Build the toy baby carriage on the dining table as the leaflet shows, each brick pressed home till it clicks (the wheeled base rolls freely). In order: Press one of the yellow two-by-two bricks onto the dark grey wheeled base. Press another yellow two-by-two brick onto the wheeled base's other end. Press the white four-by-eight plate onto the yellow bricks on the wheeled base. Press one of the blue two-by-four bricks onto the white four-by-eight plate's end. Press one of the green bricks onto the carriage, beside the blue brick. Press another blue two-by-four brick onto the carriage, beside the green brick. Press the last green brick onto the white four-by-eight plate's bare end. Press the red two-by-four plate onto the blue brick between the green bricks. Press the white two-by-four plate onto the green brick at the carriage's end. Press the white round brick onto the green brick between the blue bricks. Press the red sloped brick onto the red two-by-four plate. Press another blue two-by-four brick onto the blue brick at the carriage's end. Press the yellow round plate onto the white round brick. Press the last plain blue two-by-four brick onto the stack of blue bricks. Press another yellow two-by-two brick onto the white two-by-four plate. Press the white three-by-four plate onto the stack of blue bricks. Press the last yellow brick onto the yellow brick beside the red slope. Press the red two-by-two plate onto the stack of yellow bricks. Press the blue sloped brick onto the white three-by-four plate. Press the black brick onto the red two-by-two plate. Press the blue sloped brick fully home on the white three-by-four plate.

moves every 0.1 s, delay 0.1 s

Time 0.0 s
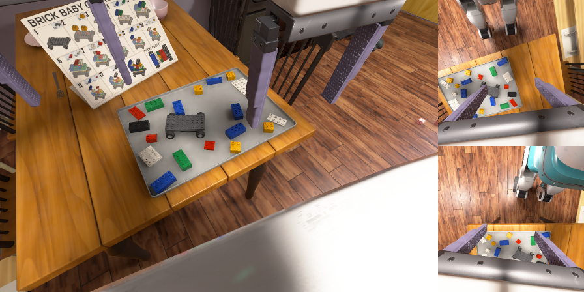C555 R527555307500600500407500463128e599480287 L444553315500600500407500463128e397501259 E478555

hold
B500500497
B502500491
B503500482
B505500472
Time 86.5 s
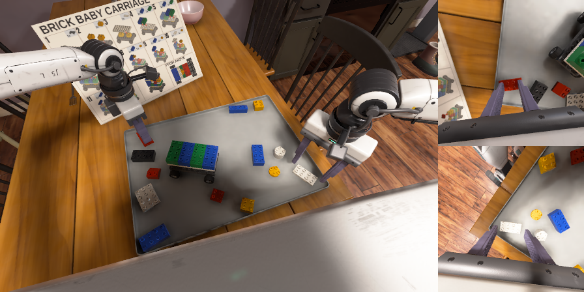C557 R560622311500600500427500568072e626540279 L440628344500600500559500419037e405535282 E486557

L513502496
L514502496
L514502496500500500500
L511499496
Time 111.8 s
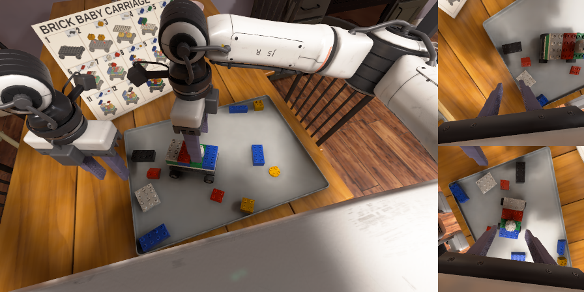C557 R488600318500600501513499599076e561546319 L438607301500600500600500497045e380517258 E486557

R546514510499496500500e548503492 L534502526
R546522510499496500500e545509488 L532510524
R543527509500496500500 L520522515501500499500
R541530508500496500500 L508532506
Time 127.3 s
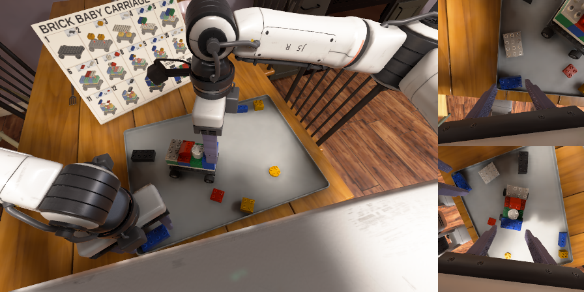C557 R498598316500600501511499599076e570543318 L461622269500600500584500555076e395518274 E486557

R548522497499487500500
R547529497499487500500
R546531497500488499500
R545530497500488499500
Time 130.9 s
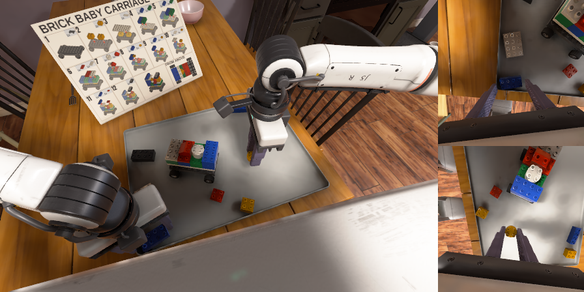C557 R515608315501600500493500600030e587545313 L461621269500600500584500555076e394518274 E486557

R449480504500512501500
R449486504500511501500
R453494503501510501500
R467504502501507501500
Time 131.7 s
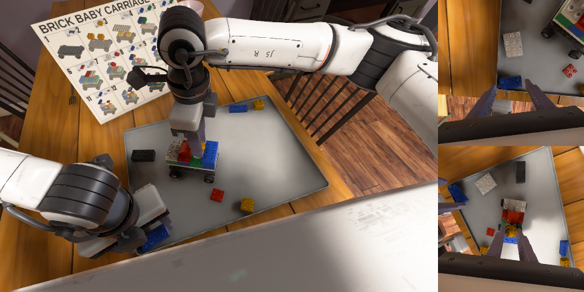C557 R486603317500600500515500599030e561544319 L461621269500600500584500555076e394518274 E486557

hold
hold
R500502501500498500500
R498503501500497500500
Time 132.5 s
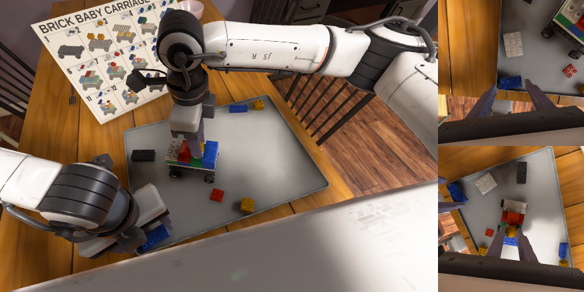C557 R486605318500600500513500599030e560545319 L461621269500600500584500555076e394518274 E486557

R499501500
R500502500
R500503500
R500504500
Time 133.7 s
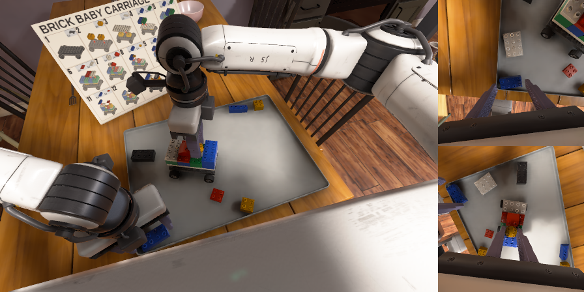C557 R485606318500600500513500599030e560545319 L460622270500600500584500555076e394518274 E486557

R501502500
hold
hold
R500500500
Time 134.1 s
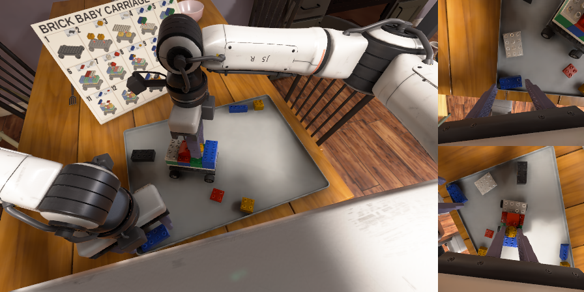C557 R485606318500600500513500599030e560545319 L461621269500600500584500555076e394518274 E486557

hold
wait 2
R500500500500500500514 L500505500
L500511500
L500513500
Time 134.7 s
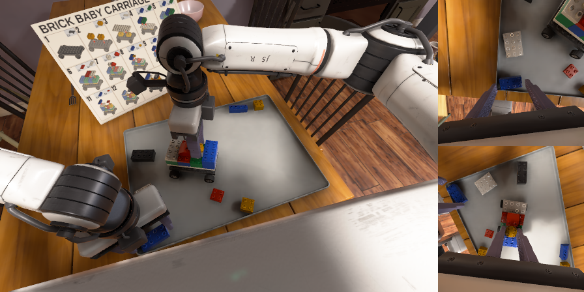C557 R485606318500600500513500599030e560545319 L460623269500600500584500555076e394519274 E486557

L500511501
L500507500
hold
hold
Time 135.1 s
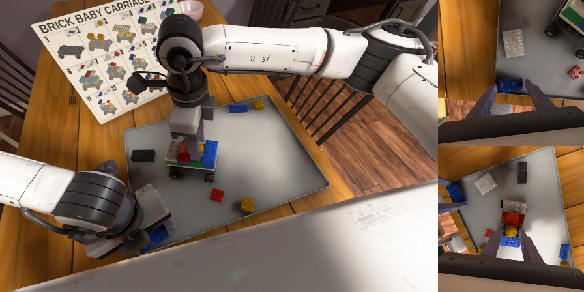C557 R485606318500600500513500599044e560545319 L460627269500600500584500555076e395523275 E486557

L500500500500500500460
L500500500500500500460
L500500500500500500460
hold
L500500500500500500460
L500500500500500500490
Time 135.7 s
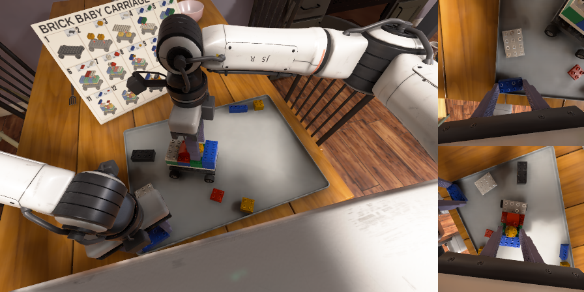C557 R485606318500600500513500599044e560545319 L460627269500600500584500555062e395523275 E486557

R500499500 L500498500500500500490
R501494501 L500492500500500500490
R503488504500499500500 L501485502
R512486515500498500500 L505477507500496500500
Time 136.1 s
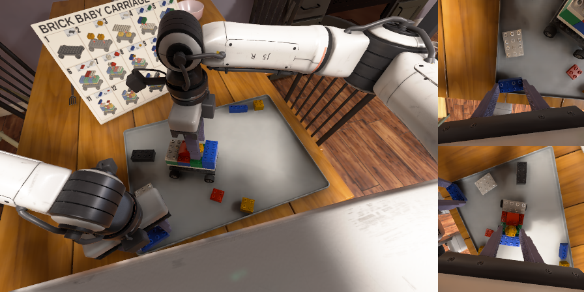C557 R486604318500600500513500599044e560545319 L461625269500600500584500555062e395522275 E486557

R522489527500497500500 L511471514500492500500e507479500
R528498534500496500500 L517472524500488500500e513480504
R531507538500495500500 L522476530500485500500
R532513539500495500500 L523478532499483500500
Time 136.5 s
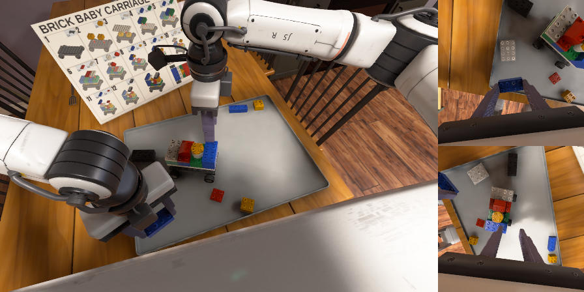C557 R495601330500600500507500600044e568542319 L466613277500600500575500566062e397514275 E486557

R531516539500496500500 L523479533500482500500
R531517538501496500500 L524479533501482500500
R531517538501495499500 L524479533501483500500
R531517538501495499500 L523480533500483500500
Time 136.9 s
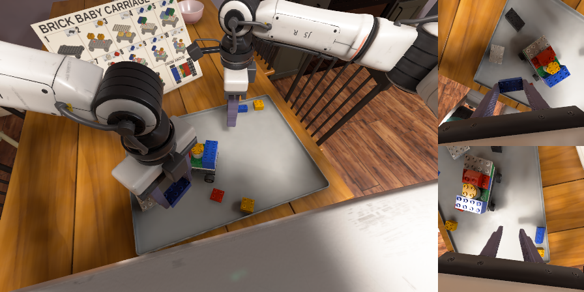C557 R509608347500600500501500600044e577543317 L476603292500600500555500583062e406510279 E486557

R531517538500496500500 L523483533500483500500
R531517538500496500500 L523488532501483499500
R531517538501495500500 L523493532501483500500
R529516536501495500500 L522499532500484500500
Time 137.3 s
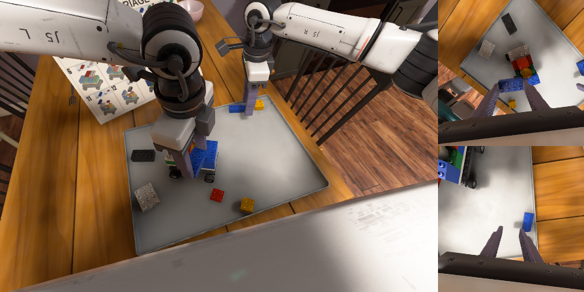C557 R523615363500600499494501600044e580545316 L487597306500600500532500595062e416508283 E486557

R526515533501496500500 L521503529500485500500
R519511525501497500500 L514508520501489500500
R512507516 L507511510
R505502508 L502508503501499499500
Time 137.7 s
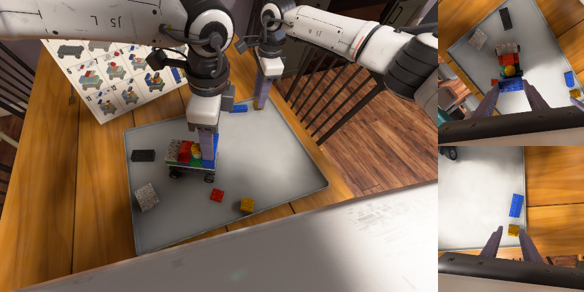C557 R533621376500600499489501599044e578546316 L494599316499600499513501599062e428511287 E486557

L500503501
hold
R500500500
L499500500
L498502500
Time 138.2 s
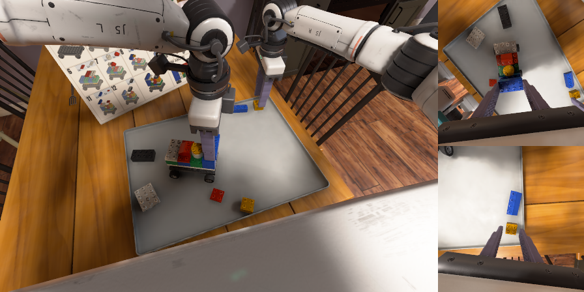C557 R534622377500600500489500599044e577547316 L494600317500600500513500599062e428513287 E486557

L497503500
L497503500
hold
L499501500
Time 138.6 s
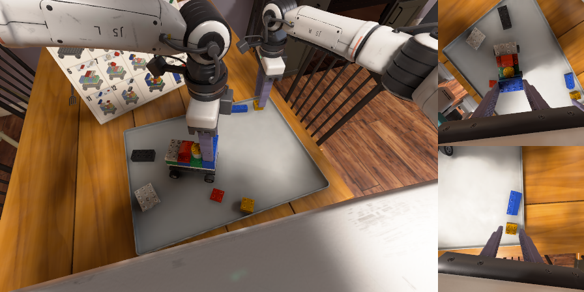C557 R534622377500600500489500599044e577547316 L493601317500600500513500599062e427513287 E486557

hold
L499501500
L500502500
L500503500
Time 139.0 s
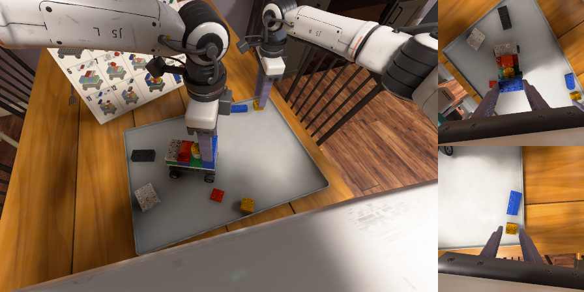C557 R534622377500600500489500599044e577547316 L493602317500600500513500599062e427513287 E486557

L500504499
L500507499
L500511499
L500512500500500500500
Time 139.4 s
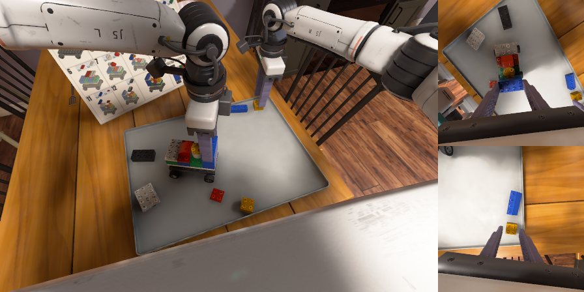C557 R534622377500600500489500599044e577547316 L493602317500600499513501599062e427514288 E486557

L498514500
hold
L498511500499500501500
L499507500
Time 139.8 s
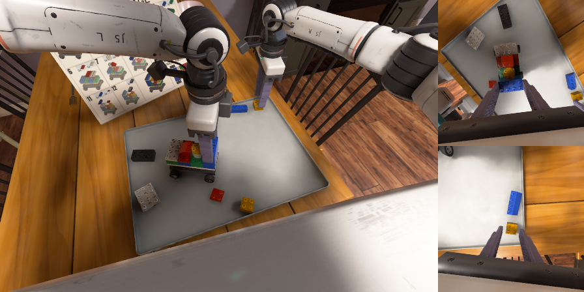C557 R534622377500600500489500599044e577547317 L493603317500600500513500599062e427514288 E486557

L499502500500500500500
L499501500
hold
hold
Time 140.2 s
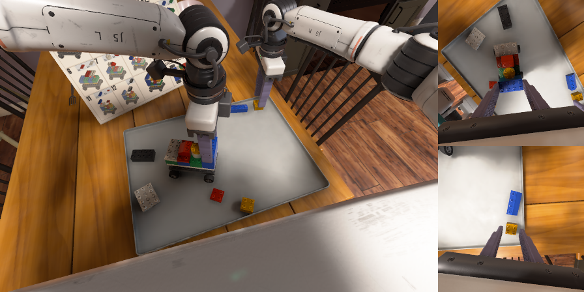C557 R534622377500600500489500599044e577547316 L493603316500600500513500599062e427514288 E486557

hold
hold
R500507500500499500500 L500501500500500500514
R500514500
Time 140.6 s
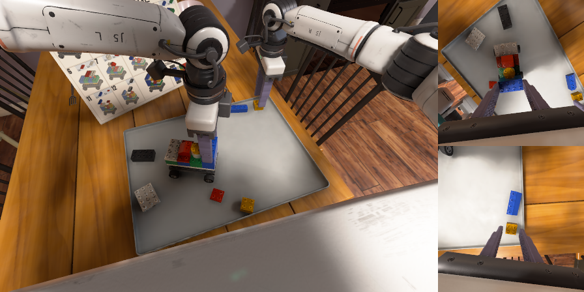C557 R534621377500600500489500599044e577547316 L493603317500600500513500599062e427514288 E486557

R500517500
R500515500
R500510500
hold
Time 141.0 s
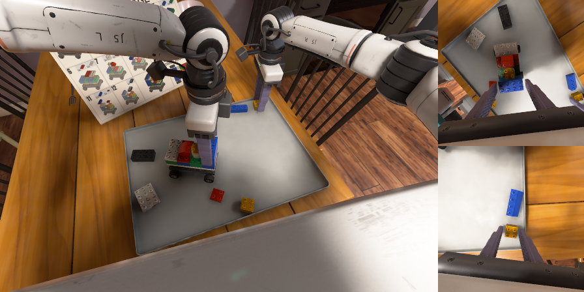C557 R534628377500600500488500599044e576549316 L493603316500600500513500599076e427514288 E486557

hold
R499500499500500500460
R500500500500500500460
R500500500500500500460
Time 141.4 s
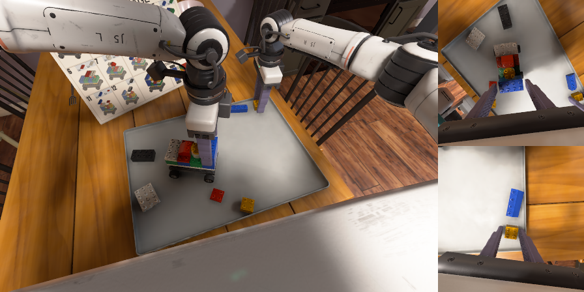C557 R534629377500600500488500599044e576550316 L493603316500600500513500599076e427514288 E486557

R500500500500500500466
R500499500 L500499500
R500492500 L500492500
R498484499 L498486500
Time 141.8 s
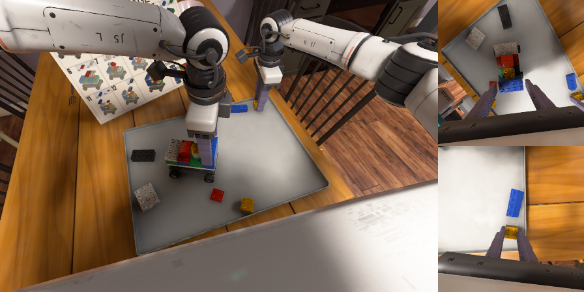C557 R534629377500600500488500599030e576550316 L493603316500600500513500599076e427514288 E486557

R491477492500501500500 L484486498
R482474484500502500500 L469490496500502500500
R473477476500503500500 L457497494500503500500
R465482470499504500500 L451503493500503500468e459495483
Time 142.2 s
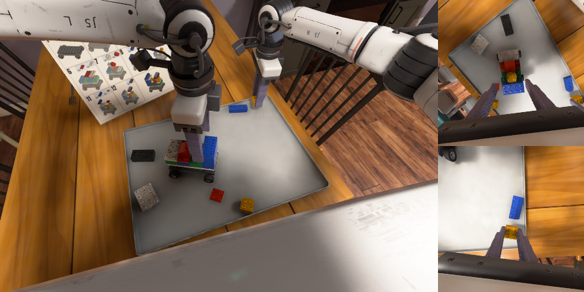C557 R530620373500600500489500599030e578546316 L486598316500600500514500599076e420510285 E486557

R462485467499504500500 L449506493500503500500
R462485467499504500500 L449507493500503501500
R463485467500504500500 L449507492499503501500
R463485467500504500500 L449507493499503500500
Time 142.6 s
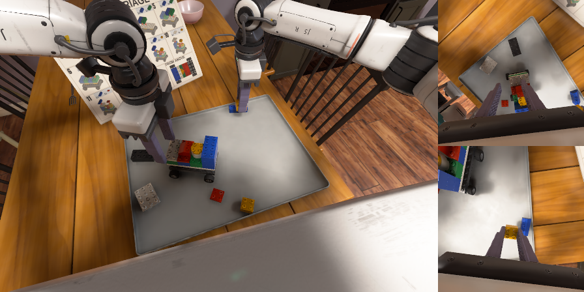C557 R512611358500600500496500600030e574544318 L462600312500600500519500598044e398510274 E486557

R463486467499505500500 L449507493500504500500
R462486467499504500500 L449507492500504501500
R462485468499504500500 L449506493500503501500
R462485468500504500500 L449506493500503501500
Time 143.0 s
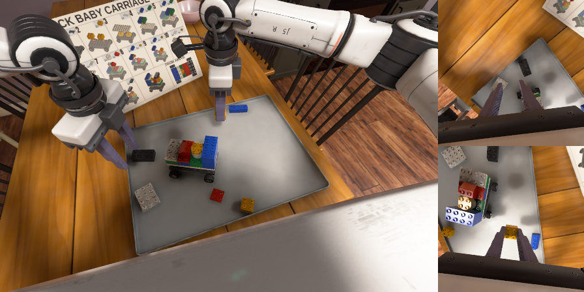C557 R498606346501600500502500600030e567543319 L442603309501600500524500597044e386513264 E486557

R463485467500504500500 L449507492500503501500e476505468
R463486467500504501500 L450507493500503500500e479504468
R462489467499504501500 L452506494500503500500
R463494468499504500500 L457506494499503501500
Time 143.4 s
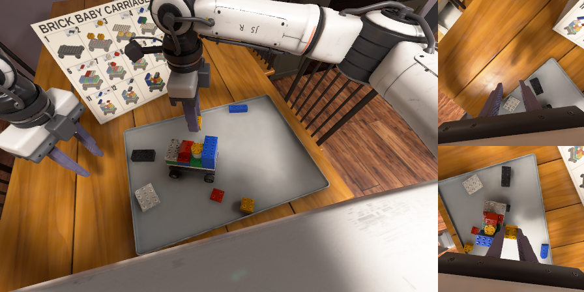C557 R481599331501600500508500600030e555541320 L420605306501600501528499596044e375515250 E486557

R471506475500503500500 L467505495499502501500
R482516484500502501500 L479503497
R491519492 L490501499
R497516498
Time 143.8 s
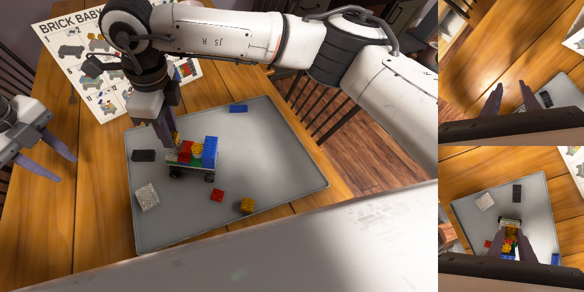C557 R468602320500600500513500599030e543543318 L405608304500600500531500595044e370519241 E486557

R500510500500500500500
hold
hold
hold
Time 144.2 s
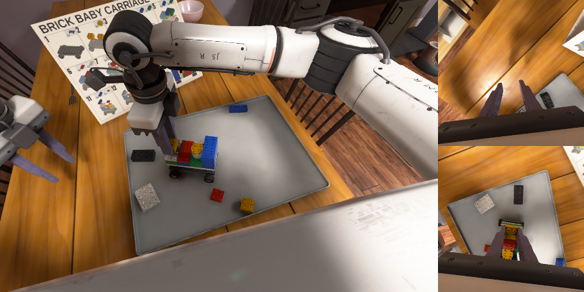C557 R468606320500600500513500599030e543544318 L405608304500600500531500595044e370519241 E486557

R502501500
R503503501
R503503501
R503502500
hold
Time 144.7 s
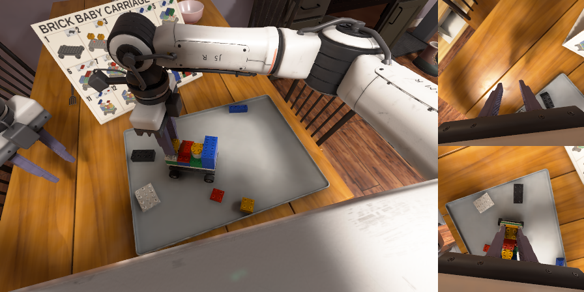C557 R469606320500600500513500599030e544545318 L405608304500600500531500595044e370519241 E486557

hold
R500501500
R500502500
R500503500
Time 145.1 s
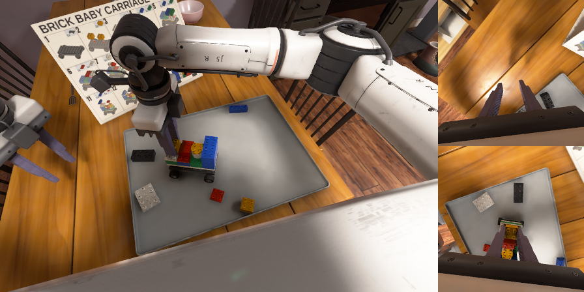C557 R469607320500600500513500599030e544545318 L405608304500600500531500595044e370519241 E486557

R500505500
R501506499
R501508499
R501509499
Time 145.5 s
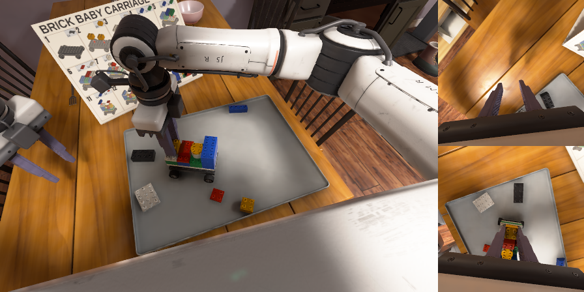C557 R469607320500600500513500599030e544545318 L405608304500600500531500595044e370519242 E486557

R501511499499500499500
hold
hold
R501508499
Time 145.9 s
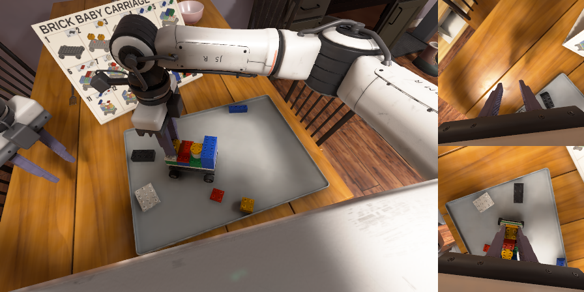C557 R469607320500600499513501599030e544545318 L405608304500600500531500595044e370519242 E486557

R501506500500500500500
hold
R501505500
hold
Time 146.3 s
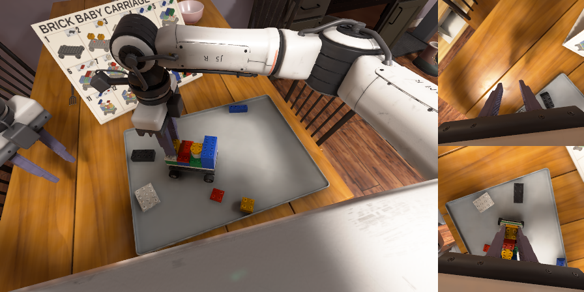C557 R469607320500600499513501599030e544545318 L405608304500600500531500595044e370519242 E486557

hold
R501501500
R501498500
R500497499501501500500
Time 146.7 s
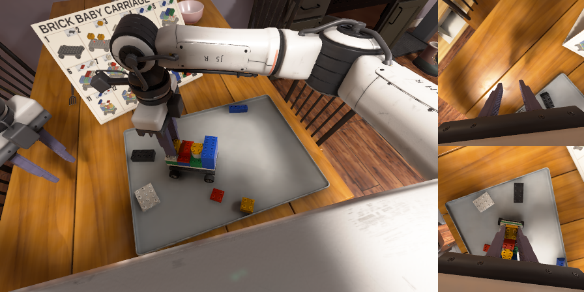C557 R469607320500600499513501599030e544545318 L405608304500600500531500595044e370519241 E486557

R499498499
hold
R500501500
hold
R501501500
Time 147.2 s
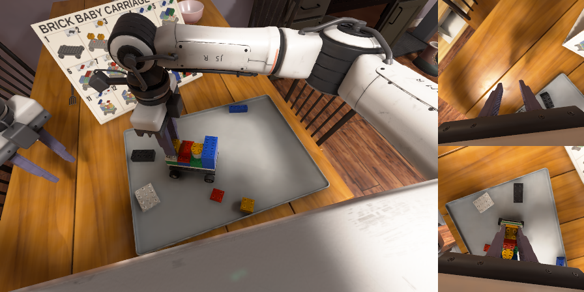C557 R469606320500600500514500599030e544544318 L405607304500600500531500595044e370518241 E486557

R502501500
hold
R500501500
R500502500
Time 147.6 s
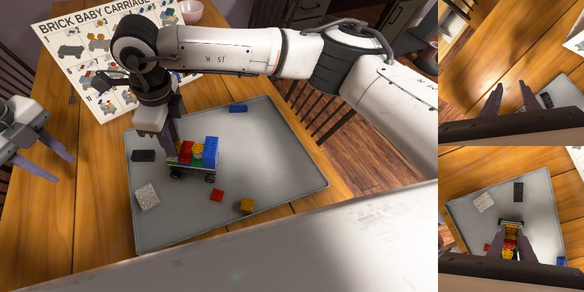C557 R470607320500600500514500599030e545545318 L405608304500600500531500595044e370519241 E486557

hold
R500501499
R500502500
R500503500
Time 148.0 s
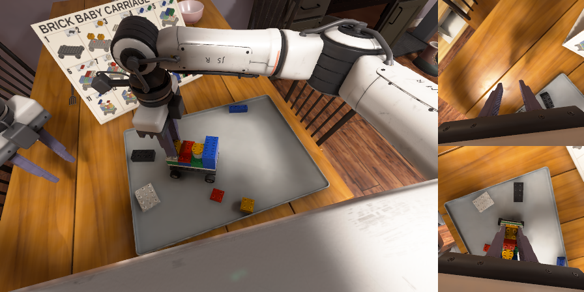C557 R470607320500600501514499599030e545545318 L405608304500600500531500595044e370519241 E486557

R500505500499500500500
R500507500
R501508499
R501509499499500499500
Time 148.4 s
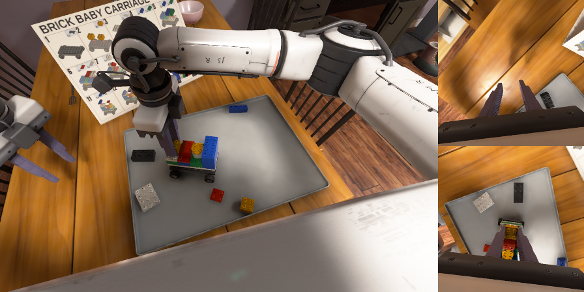C557 R470608320500600500514500599030e545545318 L405608304500600500531500595044e370519241 E486557

hold
hold
R501505500
R500502500500500500500
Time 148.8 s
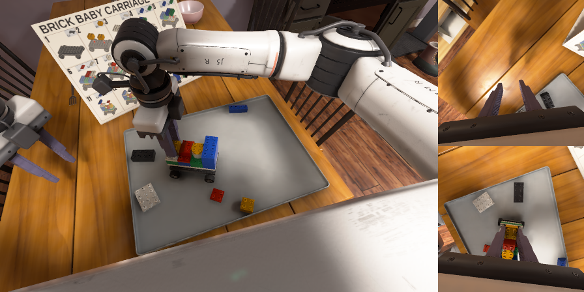C557 R470608320500600500514500599030e544545318 L405608304500600500531500595044e370519242 E486557

hold
R500501500
hold
hold
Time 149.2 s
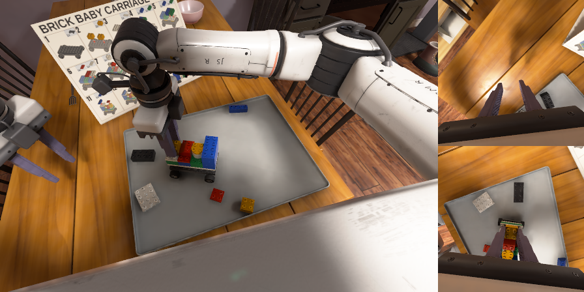C557 R470608320500600500514500599030e544545318 L405608304500600500531500595044e370519241 E486557

hold
R500501500500500500514
hold
hold
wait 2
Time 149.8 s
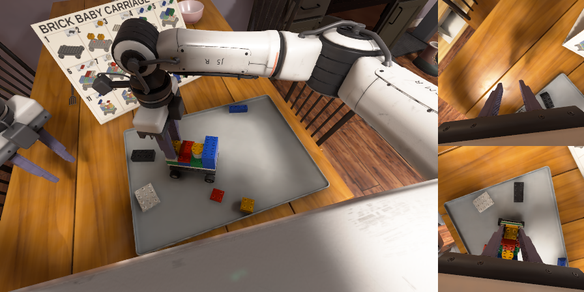C557 R470608320500600500514500599044e544545318 L405608304500600500531500595044e370519241 E486557

hold
R500496500
R500490500
R499482498500499500532
R497475495500496500500
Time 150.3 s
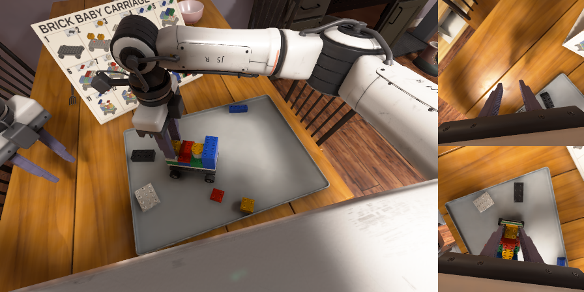C557 R470606320500600500514500599044e544544318 L405608304500600500531500595044e370519241 E486557

R492476490500492500500
R488486485500487500500
R485497481500484500500
R485504479500483500500
